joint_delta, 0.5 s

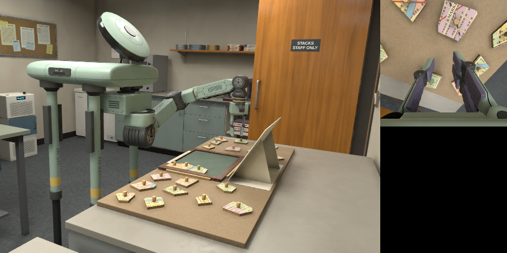R joints -96 107 71 94 70 107 59, 566 350 89, 0 -1 -100, -89 -45 0, 34. Torso joints 600. Base. Camera 950 -1096 403, -40 90 -20, 91 41 4

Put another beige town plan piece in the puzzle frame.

R522521566341530487657500
